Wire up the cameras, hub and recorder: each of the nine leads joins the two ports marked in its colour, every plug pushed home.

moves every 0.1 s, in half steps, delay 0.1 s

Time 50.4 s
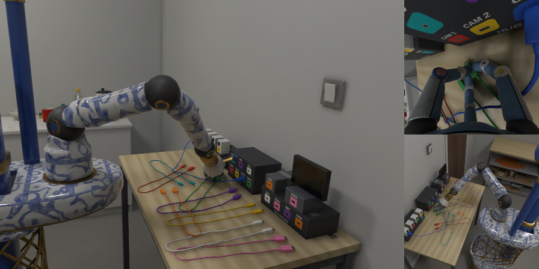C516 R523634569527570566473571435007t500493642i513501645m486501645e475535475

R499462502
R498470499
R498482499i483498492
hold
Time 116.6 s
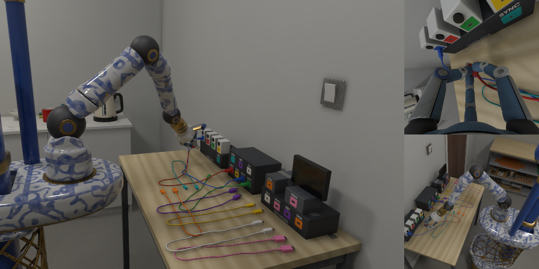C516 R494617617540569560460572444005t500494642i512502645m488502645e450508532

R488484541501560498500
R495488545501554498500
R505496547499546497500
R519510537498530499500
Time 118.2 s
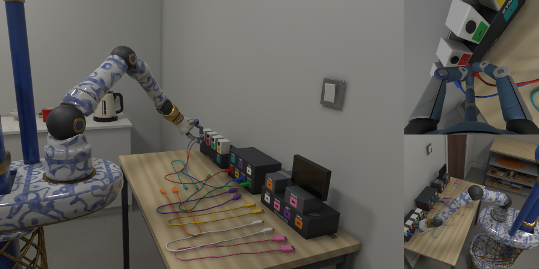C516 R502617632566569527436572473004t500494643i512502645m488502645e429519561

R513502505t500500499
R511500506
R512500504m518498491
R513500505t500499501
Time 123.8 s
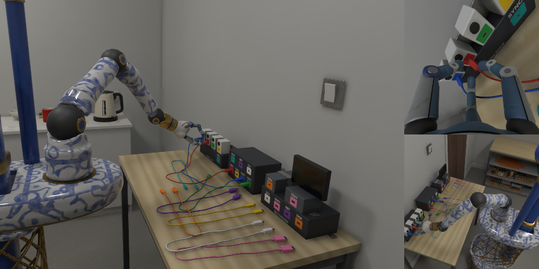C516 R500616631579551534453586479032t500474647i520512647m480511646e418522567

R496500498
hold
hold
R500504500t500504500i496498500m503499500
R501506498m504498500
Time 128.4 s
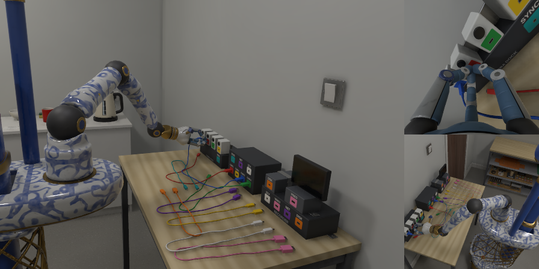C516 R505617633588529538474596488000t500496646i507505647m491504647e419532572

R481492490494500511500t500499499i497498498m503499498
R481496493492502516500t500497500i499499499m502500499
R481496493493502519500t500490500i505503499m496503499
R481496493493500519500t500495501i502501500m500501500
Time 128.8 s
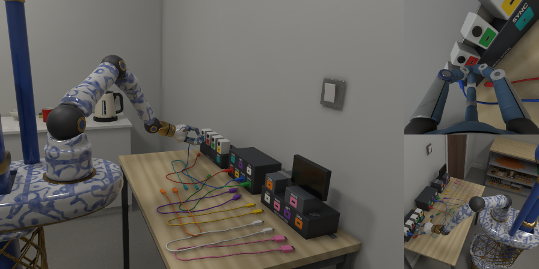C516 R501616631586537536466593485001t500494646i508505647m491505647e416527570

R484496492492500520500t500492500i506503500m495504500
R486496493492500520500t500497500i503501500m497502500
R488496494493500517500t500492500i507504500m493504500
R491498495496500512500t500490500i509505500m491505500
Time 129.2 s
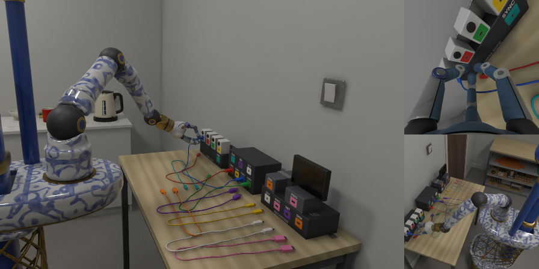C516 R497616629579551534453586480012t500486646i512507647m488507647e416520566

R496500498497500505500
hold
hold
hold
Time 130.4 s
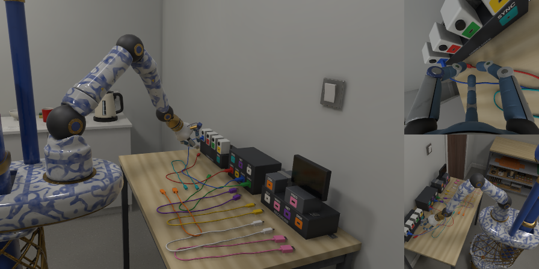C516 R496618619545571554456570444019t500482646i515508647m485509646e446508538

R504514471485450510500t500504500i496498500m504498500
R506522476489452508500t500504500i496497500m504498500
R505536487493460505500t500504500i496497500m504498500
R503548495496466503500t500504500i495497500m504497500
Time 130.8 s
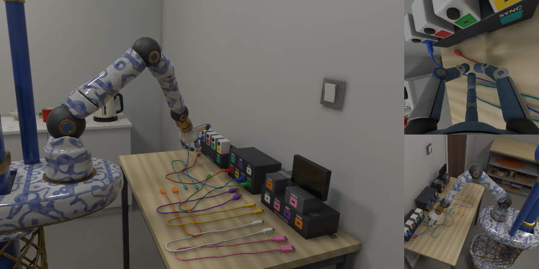C516 R496620613523578558472562427009t500488646i511506647m489507647e457511526

R503548499500476500500t500505500i495498500m504497500
R503542499502486501500i495497500m504497500
R500536500t500504500m505497500
R500528500502498501500t500504498i494496497m505497497
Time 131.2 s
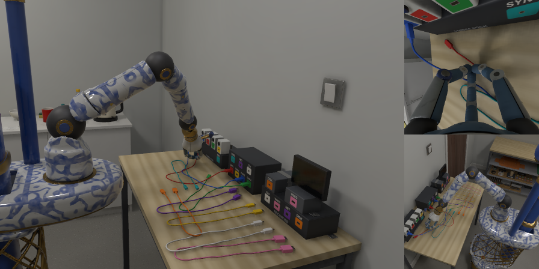C516 R496631613511579560486561422000t500492647i507504648m492504647e469524521

R498520499t500505498i493496496m507496497
R498516499500500500500t500506497i492495496m507496496
R499510497i493496496
R499508493t500509495i489495494m510495494
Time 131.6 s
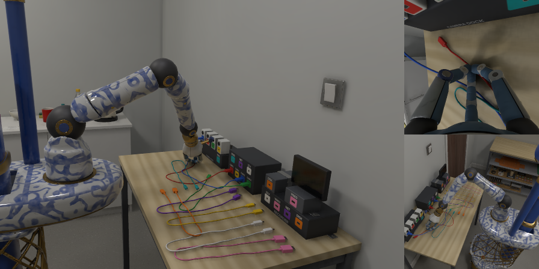C516 R496635613510579561487562423000t500492648i506503647m494503647e470526521

R500506478t500512494i486494492m513494492
R498506461
R496506451
R496506446
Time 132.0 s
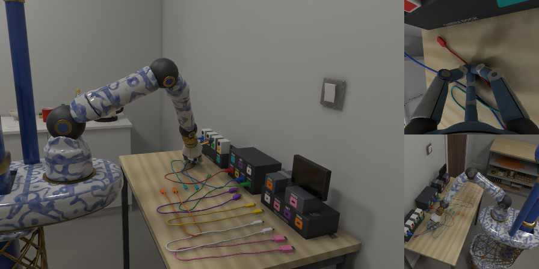C516 R496635609511578561487562423000t500491648i505501647m494501647e471526517

R497506444
R497506444
R496506446
R496506446
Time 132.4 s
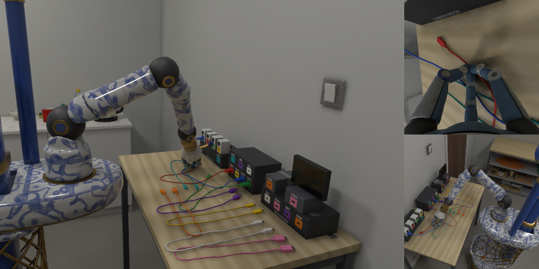C516 R496635596511578562487563423000t500491648i505501647m494501646e472524505

R498506452
R498504461i487495492
R499496477
R500486491
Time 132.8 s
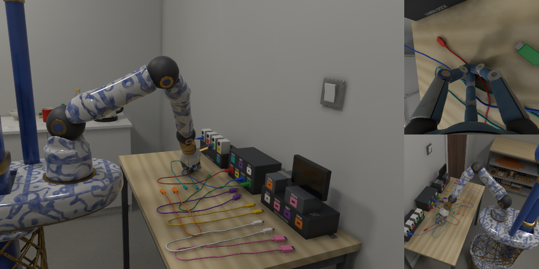C516 R495635588511578562487563423000t500491648i505501647m494501646e472523498

R502476501
R502474505500496500500
R506478514504490500500t500507496i491495494m508496495
R510482523507488499500t500503498i497498497m503499498
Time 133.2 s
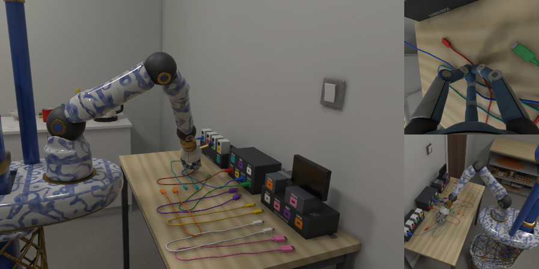C516 R495631587510578561488562423000t500493647i505503647m494503647e471520497

R511484526507486499500t500494499i506504499m495504499
R509486530509484500500t500499499i501501499m499501499
R512488529509484500500t500494500i505503500m495503500e522542480
R512488529509484500500t500498500i503502500m497502500
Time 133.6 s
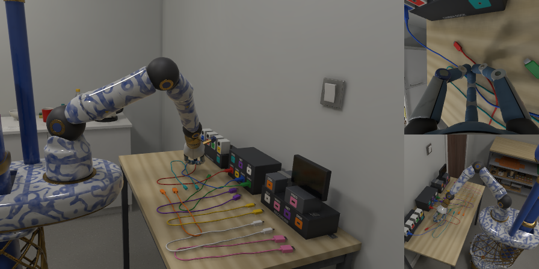C516 R497627593504575566496567425004t500490646i508505646m492505646e473525494

R509490525507486499500t500492500i507504500m493504500
R507492517506490501500t500489500i511506500m490506500
Rt500489500m490506500
Rm493504501
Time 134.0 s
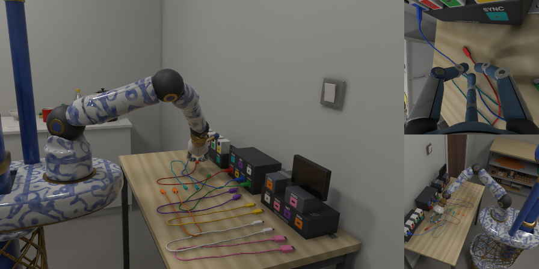C516 R500624598496571570503570429017t500483647i514508646m486508646e477533492

hold
hold
R498506521501508498500
R497512544501516498500
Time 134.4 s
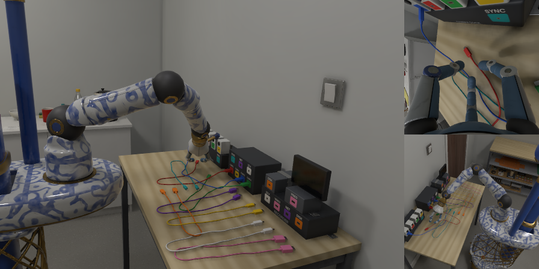C516 R500624598496571571503571429032t500476647i521512646m479512647e477533491

R495520565500522500500
R497526571500526500500
R499530554499520497500
R500530530499510497500
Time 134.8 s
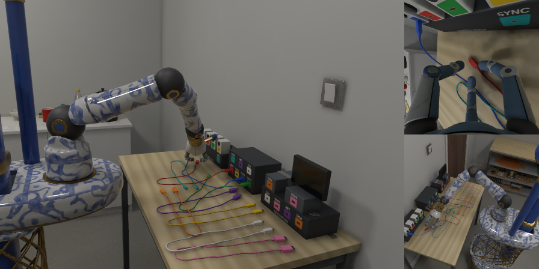C516 R499629611506571571492571430032t500476647i521512646m479512647e476532506

R499522511
R501514503500502500500
hold
R500506500i500502501
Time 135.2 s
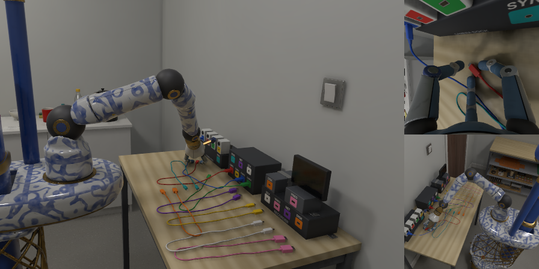C516 R499633615510571570490571430031t500476647i521510646m480510646e476534513

Ri501503501m499504501
Rm499505501
Ri501504501
R498506499500498500500m499506501
R499508497t500503500i499502501m502503501
R499510497t500508500i493498501m507499501
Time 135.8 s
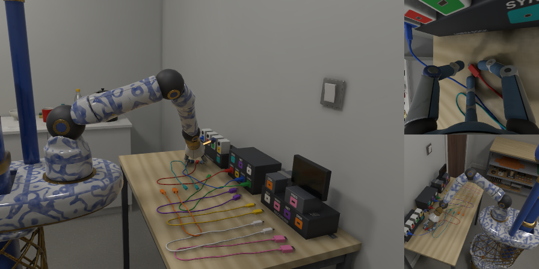C516 R499634615510571570490571430030t500476647i521510646m480509646e476534512

R499510497t500512500i490497501m510498501
Rt500511500i490497501m510498501
R500508500t500504499i495501499m505501499
Rt500508496i489497495m511497495
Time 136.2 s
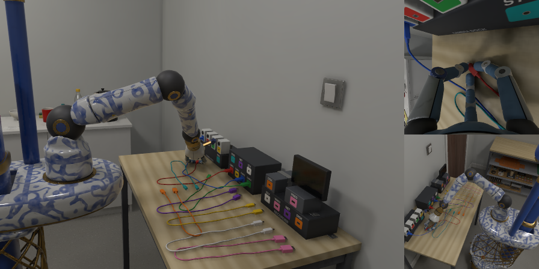C516 R499634614510571570490571430012t500486647i514504646m486504646e476535512

R499506502t500512494i483494491m518494491
Rt500513494i482494491m519494491
Rt500508496m518495491
R500498500
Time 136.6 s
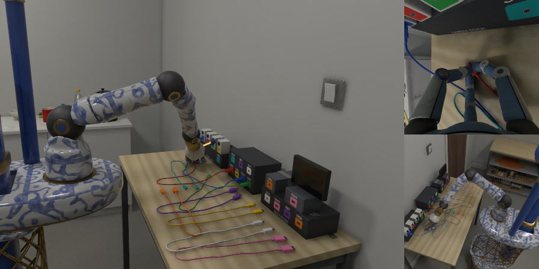C516 R499635614510571570490571430004t500495643i513502645m488501646e477535512

R500492500
R500478500t500506497
R500464500
R500462500
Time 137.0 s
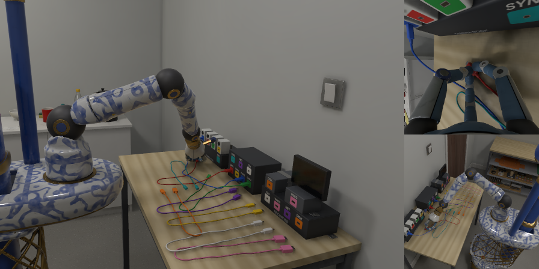C516 R499632614510571570490571430004t500495643i513502646m488501646e476533512

R500468500
R498482499
hold
hold
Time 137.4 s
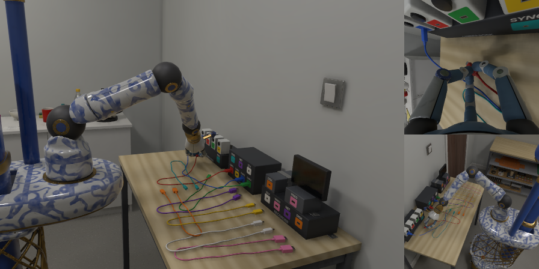C516 R499626614510571570490571430004t500495643i513502646m488502646e474528511

hold
R497488510500510500500
R492476520503522499500
R481460535503542499500
R478446547503558499500
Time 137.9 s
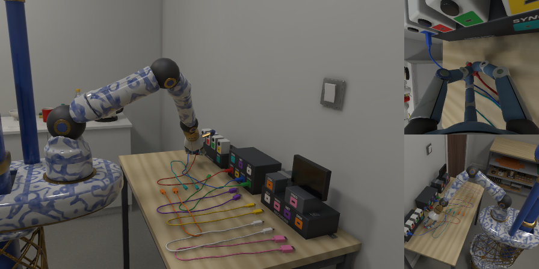C516 R498624616515570570485571431004t500495643i513502646m488502646e471524515

R476442555504564497500
R478446554503564495500
R481450549503562495500
R481454544502554496500e357490597
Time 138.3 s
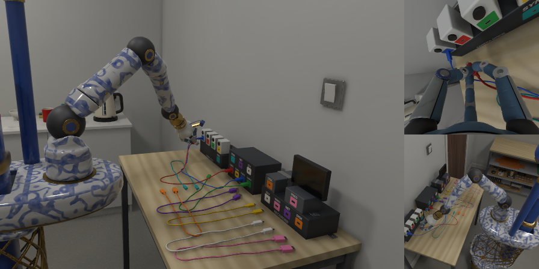C516 R494615626543569557457572445004t500496643i513502646m488502646e445509541

R483460541504546497500e400506565
R483470536502544496500e443516545
R488488523499540497500e477524531
R498506508498534499500e492528528
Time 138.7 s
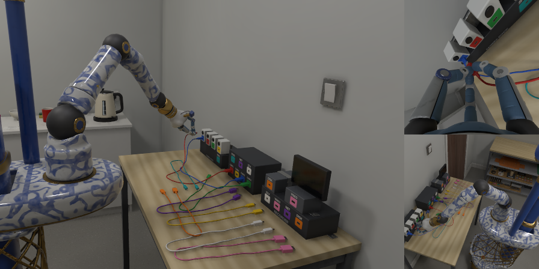C516 R491606635563567540443574465004t500496643i513502646m488502646e423509556

R514524490500522500500e501526521
R526540475e506522514
R533540476e511520513
R534530486499500497500e515520510
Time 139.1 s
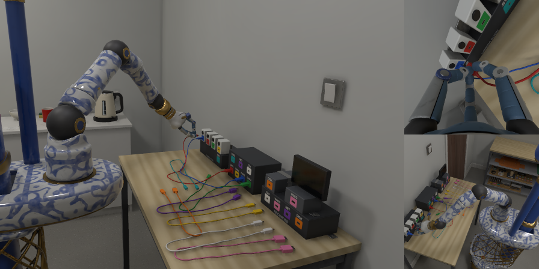C516 R494611633568567528438574475004t500496643i513502646m488502646e423514560

R527518496e514516507
R520508501500500500500e510510503
R511504501
R506500501
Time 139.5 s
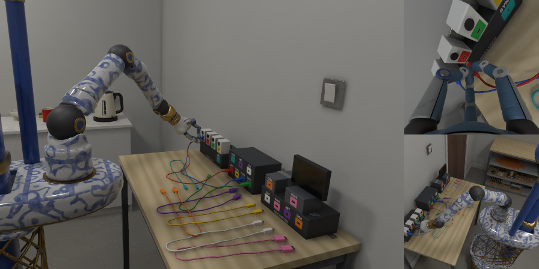C516 R500616631569567528438574475004t500496643i513502646m488502646e426518562

hold
Ri482495490
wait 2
R504502502
R510504503499498502500
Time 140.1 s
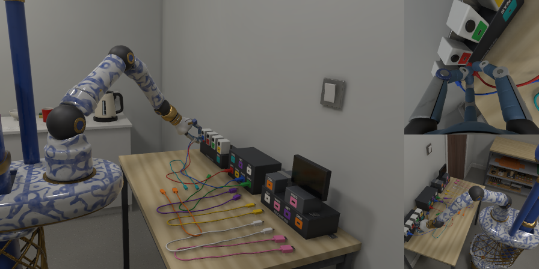C516 R500616631569567528438574475003t500496643i513502646m488502646e426518562

R513504505
R513504505
R512502504
R512500504
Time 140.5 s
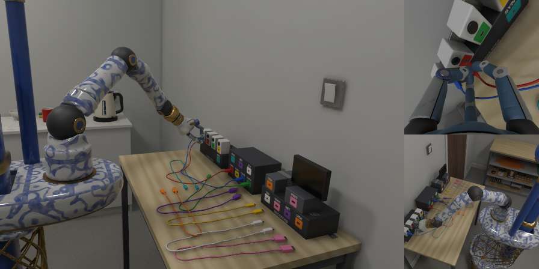C516 R503617632568568528438574474003t500496643i513502646m488502646e429520562

R512498504
R513498505
Rt500504498
R508500502500500500500
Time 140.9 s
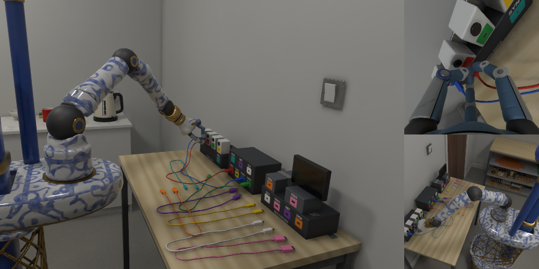C516 R505617633568568528437573474003t500497642i512503646m488503646e430521562

Rt500503498
Ri482494491
Rt500505497i479492488m520492488
R511502501t500509494i475490483m525489483
